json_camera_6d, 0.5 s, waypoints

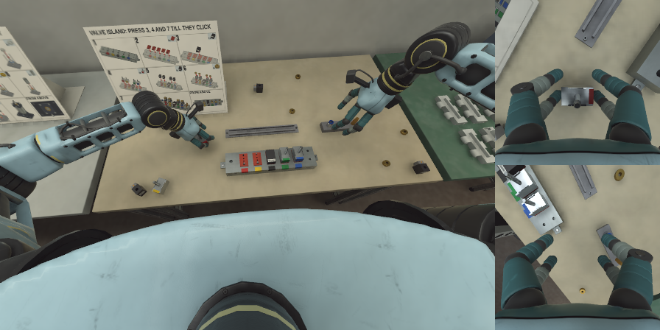R 294 -142 502, -20 30 93, 40 -84 36, 67, tips 19 -42 131, 19 42 131, -19 41 131, -19 -41 131. L -161 -109 612, 34 12 93, 61 73 -31, 40, tips 19 28 131, 19 -28 131, -19 -31 131, -19 31 132. Base. Camera 570, 0 -40 -92
{"right": {"position": [0.294, -0.142, 0.502], "rotation": [-0.895, -0.445, -0.046, 0.401, -0.843, 0.358], "gripper": 0.067, "thumb": [0.019, -0.042, 0.131], "index": [0.019, 0.042, 0.131], "middle": [-0.019, 0.041, 0.131], "ring": [-0.019, -0.041, 0.131]}, "left": {"position": [-0.161, -0.109, 0.612], "rotation": [0.718, -0.673, -0.175, 0.608, 0.730, -0.312], "gripper": 0.040, "thumb": [0.019, 0.028, 0.131], "index": [0.019, -0.028, 0.131], "middle": [-0.019, -0.031, 0.131], "ring": [-0.019, 0.031, 0.132]}, "base": [0.000, 0.000, 0.000]}

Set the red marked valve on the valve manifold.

{"right": {"position": [0.295, -0.142, 0.502], "rotation": [-0.894, -0.445, -0.047, 0.401, -0.843, 0.358], "gripper": 0.067, "thumb": [0.019, -0.041, 0.131], "index": [0.019, 0.042, 0.131], "middle": [-0.019, 0.041, 0.131], "ring": [-0.019, -0.041, 0.131]}, "left": {"position": [-0.038, -0.066, 0.542], "rotation": [0.881, -0.357, -0.309, 0.230, 0.896, -0.381], "gripper": 0.040, "thumb": [0.019, 0.028, 0.131], "index": [0.019, -0.028, 0.131], "middle": [-0.019, -0.020, 0.130], "ring": [-0.019, 0.020, 0.129]}, "base": [0.000, 0.000, 0.000]}
